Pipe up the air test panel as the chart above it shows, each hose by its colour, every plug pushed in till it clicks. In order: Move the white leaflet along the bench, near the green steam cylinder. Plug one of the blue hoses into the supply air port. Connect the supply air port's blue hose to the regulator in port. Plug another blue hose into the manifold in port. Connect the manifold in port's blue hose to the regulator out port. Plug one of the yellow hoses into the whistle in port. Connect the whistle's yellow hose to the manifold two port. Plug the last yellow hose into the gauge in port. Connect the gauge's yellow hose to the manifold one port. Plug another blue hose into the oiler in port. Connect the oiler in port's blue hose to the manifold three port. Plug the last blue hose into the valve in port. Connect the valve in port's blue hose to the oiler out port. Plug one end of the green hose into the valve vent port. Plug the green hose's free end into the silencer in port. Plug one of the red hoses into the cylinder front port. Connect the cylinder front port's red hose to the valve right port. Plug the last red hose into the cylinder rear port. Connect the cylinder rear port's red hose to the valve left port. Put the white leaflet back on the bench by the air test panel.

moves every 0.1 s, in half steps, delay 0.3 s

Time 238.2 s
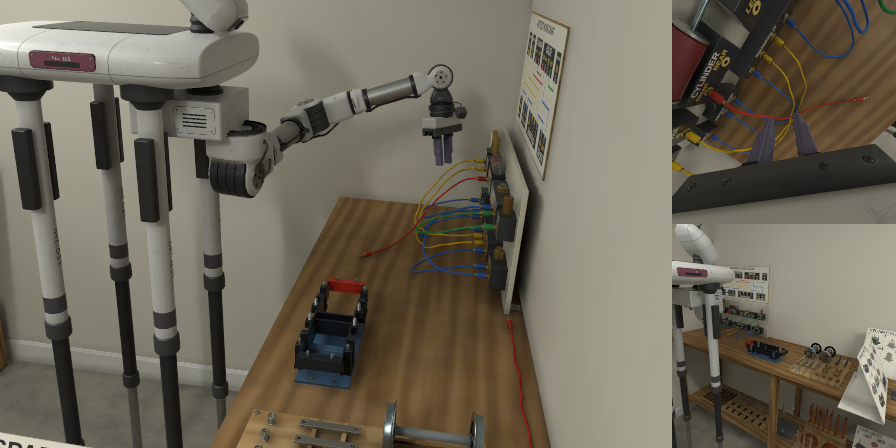C522 R575625667510599488419501441025e483595672

R449536477500552500500e462518515
R452540477500552500500e466530514
R455544481498552501500e469530512
R456546482497552502500e471510508
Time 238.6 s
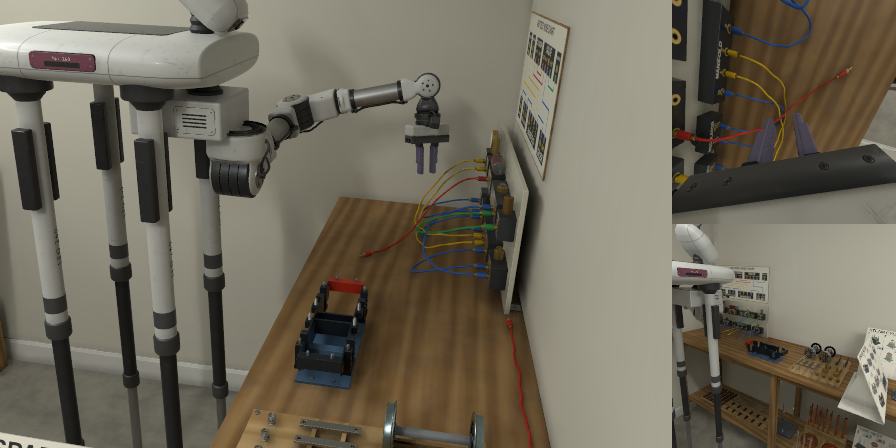C522 R563631662504599485403500477025e473597676

R457546481494552502500e470502506
R459544480492550503500
R462544480486548505500
R465542481480544509500e497518502
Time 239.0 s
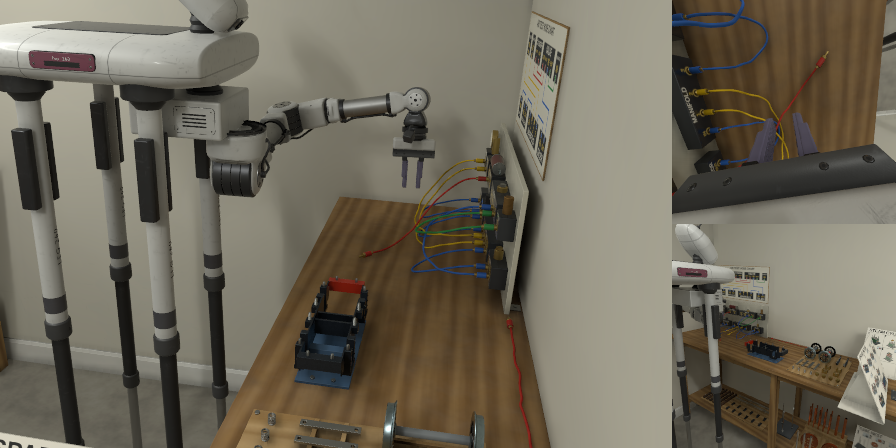C522 R553641658498599484401501516025e467600678

R464540484476542515500e504498499
R464538484474542518500e512484496
R464538484475542520500e524476493
R466538487476540522500e535478490
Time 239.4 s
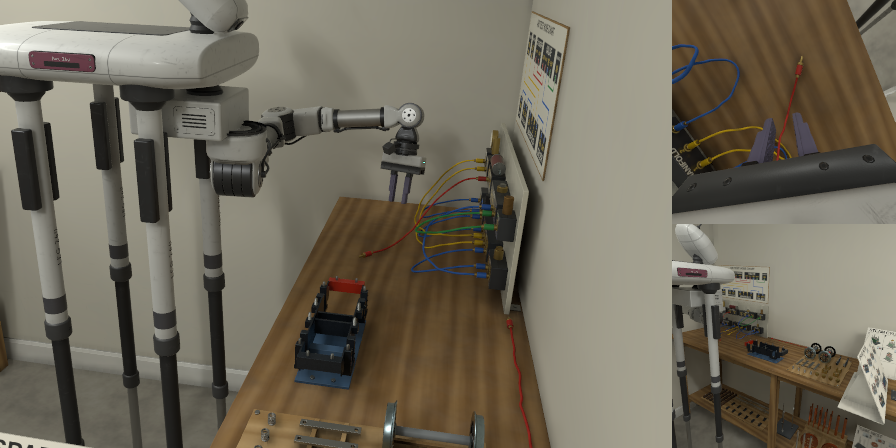C522 R545650653486596475413500549025e465604679

R470540489479534519500e539484490
R480546492486524515500e535490490
R488544496492514510500e523500494
R494536499498506504500e513510498
